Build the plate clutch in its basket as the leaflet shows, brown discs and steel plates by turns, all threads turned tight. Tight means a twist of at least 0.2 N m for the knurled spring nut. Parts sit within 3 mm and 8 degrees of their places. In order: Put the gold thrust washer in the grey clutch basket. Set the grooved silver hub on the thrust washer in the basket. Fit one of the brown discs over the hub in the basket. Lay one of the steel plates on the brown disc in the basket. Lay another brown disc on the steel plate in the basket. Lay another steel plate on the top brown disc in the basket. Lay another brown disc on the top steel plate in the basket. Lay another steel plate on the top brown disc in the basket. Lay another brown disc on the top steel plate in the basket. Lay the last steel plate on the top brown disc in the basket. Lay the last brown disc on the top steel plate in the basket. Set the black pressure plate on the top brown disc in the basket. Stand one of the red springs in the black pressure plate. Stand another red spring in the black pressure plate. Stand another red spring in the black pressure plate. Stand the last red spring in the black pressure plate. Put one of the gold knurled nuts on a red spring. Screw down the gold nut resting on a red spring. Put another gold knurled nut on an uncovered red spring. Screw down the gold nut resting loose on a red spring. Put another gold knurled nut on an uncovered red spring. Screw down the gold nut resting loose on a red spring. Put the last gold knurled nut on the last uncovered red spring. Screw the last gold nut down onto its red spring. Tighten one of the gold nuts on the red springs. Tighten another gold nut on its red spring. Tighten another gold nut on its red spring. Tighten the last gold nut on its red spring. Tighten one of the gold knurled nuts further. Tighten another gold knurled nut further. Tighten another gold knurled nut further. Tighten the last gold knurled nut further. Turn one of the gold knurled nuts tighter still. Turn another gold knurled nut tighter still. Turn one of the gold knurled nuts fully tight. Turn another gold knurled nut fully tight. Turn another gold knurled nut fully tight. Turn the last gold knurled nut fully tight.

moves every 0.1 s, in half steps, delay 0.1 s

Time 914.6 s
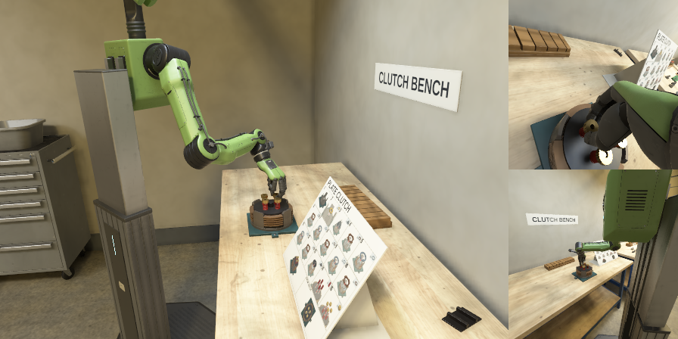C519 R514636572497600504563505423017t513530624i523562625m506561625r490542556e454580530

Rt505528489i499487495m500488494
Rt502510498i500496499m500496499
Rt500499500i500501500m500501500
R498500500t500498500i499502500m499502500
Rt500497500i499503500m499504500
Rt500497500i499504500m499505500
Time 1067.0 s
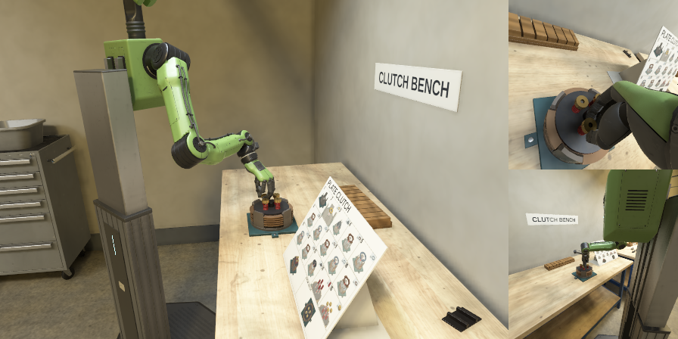C519 R502636571494600506573509432013t511533624i524564626m505557624r490541557e447576522

Rt511532486m500492496
R500500500500504500500t511530487i496483494m500493497r500501499
Rt511528488i497483494
Ri498484494m500494497
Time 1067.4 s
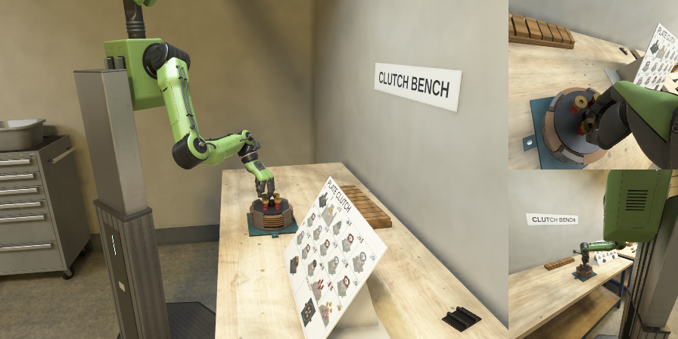C519 R502636570494600506570509430014t511532624i523564626m506557624r490543556e447577523

Rt510527489m499495498
R503500503500506500500t510527489
R503500505500510500500t511528489
R503502505500516500500
R503502505500520500500t512528488m499494497
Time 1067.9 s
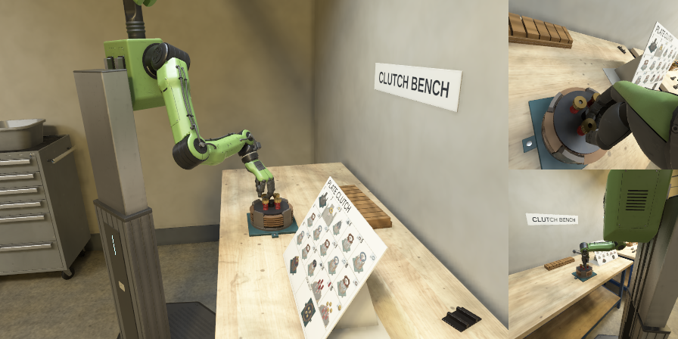C519 R502636571493600506568509428014t511532624i524564625m506558624r490543556e447578524

R503500505500518500500
R503502503500516500500t514529488m499493497
Rt516531486i497483494m498491496
R503500503502508500500t517532486
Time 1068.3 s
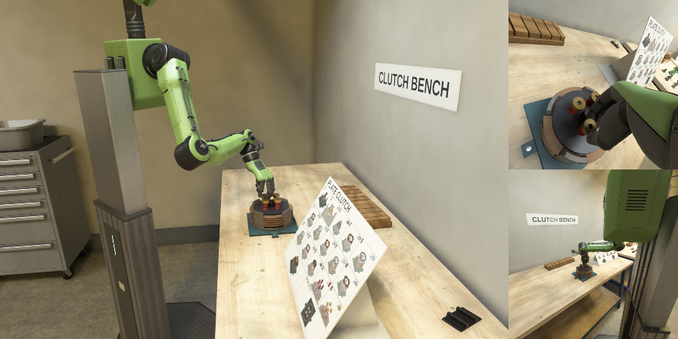C519 R502636571493600505561508421014t509532624i524563625m507558625r490543556e448579527

hold
Rt518532486
hold
R502500500500500500500t519531486i497485494m498493496
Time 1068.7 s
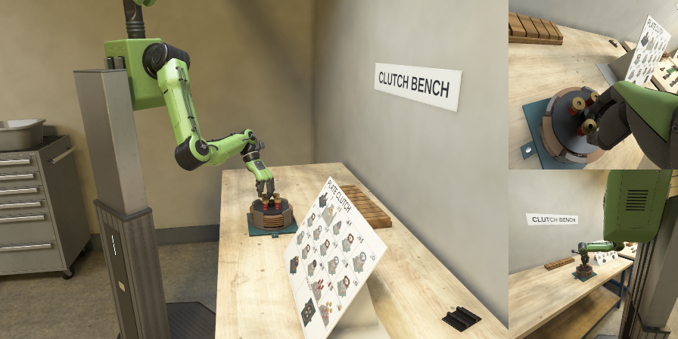C519 R503636571493600505560508421014t509532624i524562625m507558625r490543556e448580527

hold
hold
hold
Rt515530487m499494497
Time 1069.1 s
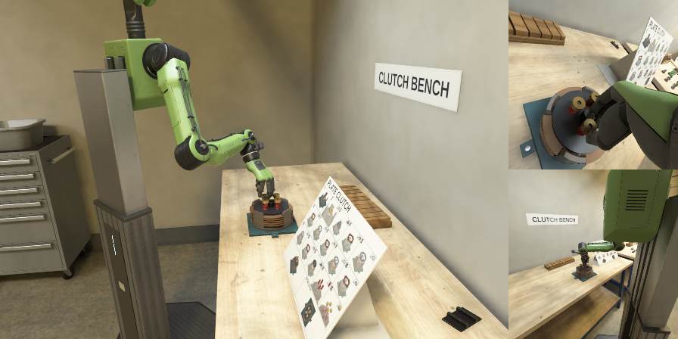C519 R502636571493600505562508422014t511531624i524563625m507557624r490543556e448579527

Rt509515496i498493498m499497499
Rt500499500i500501500m500501500
R502500501t500498500i500502500m500502500
Rt501498500i500503500m500504500
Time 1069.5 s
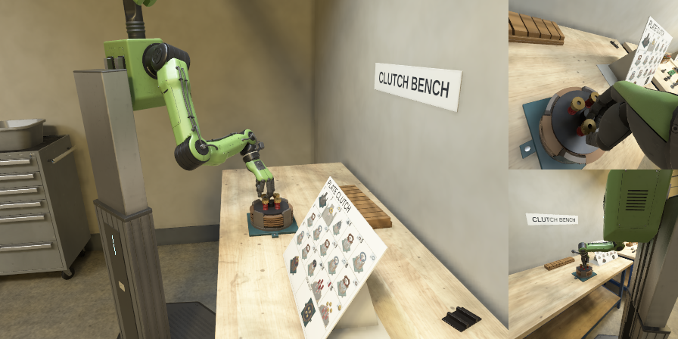C519 R502636570493600505562508422016t509529624i524564625m507557624r490543556e448579527

Rt501497500i500504500m500506500
Rt503495500i500504500m500510500r500499503
Rt504497500i500501500m500512501r500499505
Rt504499500m500513501r500499505
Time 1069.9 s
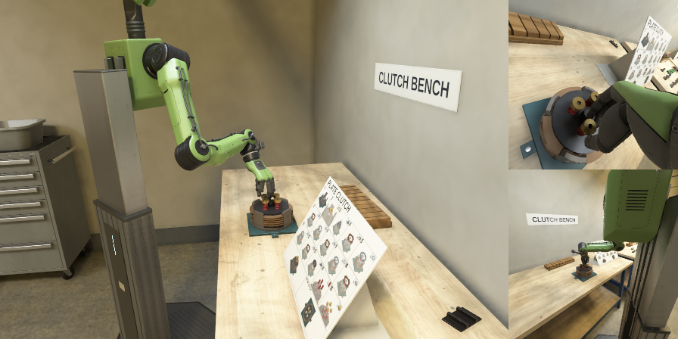C519 R502636571493600505561508421024t511525624i524568625m508559623r490542557e448579527

Rt502501500m499514502r500499506
Rt501501500m499514502r500499505
Rt501501500m498514502r500499504
Rm498514502
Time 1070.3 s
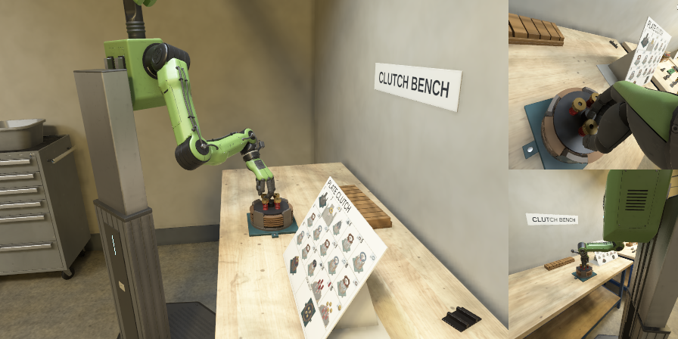C519 R503635571494600505561508421026t514525624i524567625m507566624r490541564e448580527

Rm498510502
hold
Rm498506502
R495494495500504498500m499504502
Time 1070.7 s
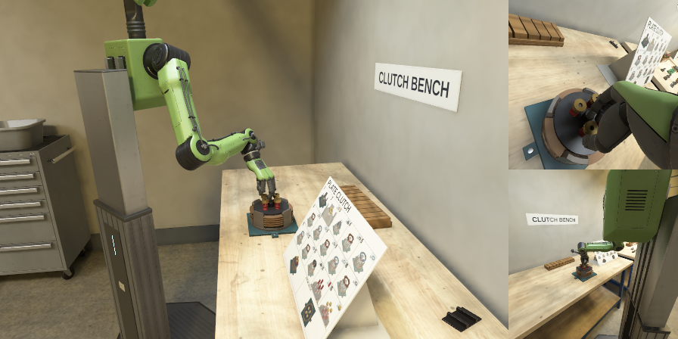C519 R503635571494600505561508421029t515525624i524567625m506572625r490540566e449580527

R495476497m499503502
R500472498499496496500m499501501
R510482500499486496500m499499501
R517496502500478498500m501496499
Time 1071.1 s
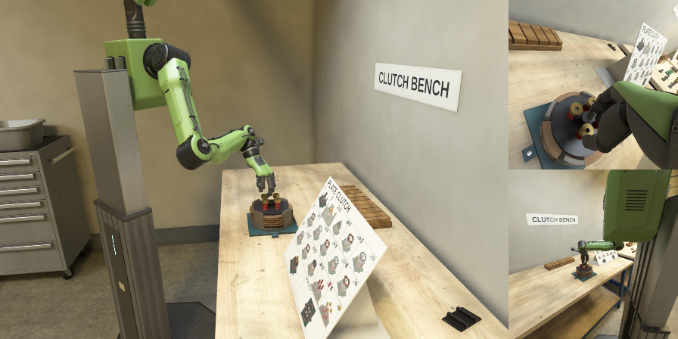C519 R504631571496600505562506422030t515526624i524567625m505574627r490540566e449579526

R521500503500474498500m501494498
R521500503500474498500
R519500503500474498500
R519500501499474496500
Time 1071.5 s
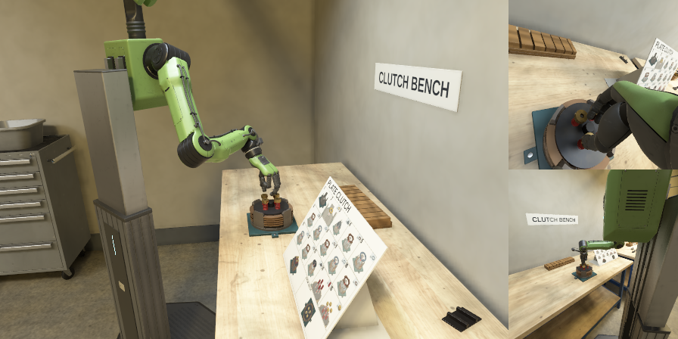C519 R508631571497600504575505434027t515526624i524567625m506568625r490540566e451576523

R519498501497474497500
R517498504497474497500
R516498504497474497500
R514498505498478499500
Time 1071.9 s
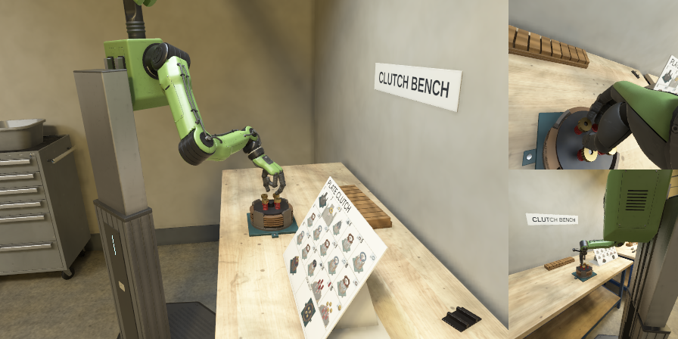C519 R512631572498600502586502450027t515526624i524567625m506568625r490540566e453573520

R511498503500484498500
R507498502500490498500
hold
hold
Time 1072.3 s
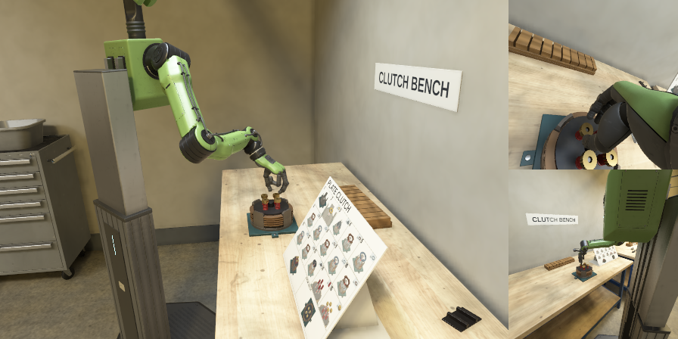C519 R514631572499600500591501459027t515526624i524567625m506568625r490540566e454571519

hold
R500502500
R500512498
R500520498502500501500
R500524498502500501500
